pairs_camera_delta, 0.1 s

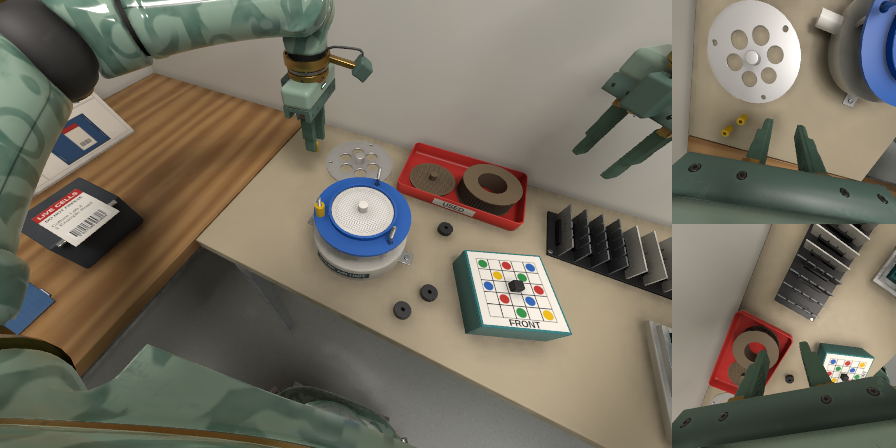R 379 -96 356, -1 56 83, 26 80 -53, 42. L -41 -168 489, 2 56 83, -36 78 -52, 30. Base. Head 17 56. Camera 407, 0 -56 -83

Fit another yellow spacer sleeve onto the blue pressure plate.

R: position x=+0 y=+0 z=+0 rotation rx=+0.0 ry=+0.0 rz=+0.0 | L: position x=-5 y=-28 z=+51 rotation rx=+0.5 ry=+4.1 rz=+6.9 | base forward=+0 left=+0 turn_left=+0.0
